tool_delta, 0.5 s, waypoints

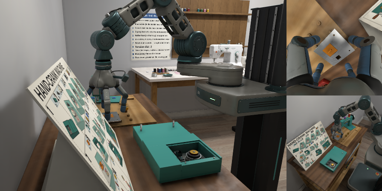R -145 273 806, 0 100 0, -96 0 -26, 114, tips 0 -66 158, 66 0 158, 0 66 158, -66 0 158. Base. Camera 324, 0 26 97, 100 0 0

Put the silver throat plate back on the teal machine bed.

R500500515499501500501t500500500i500500500m500500500r500500500 B500500500
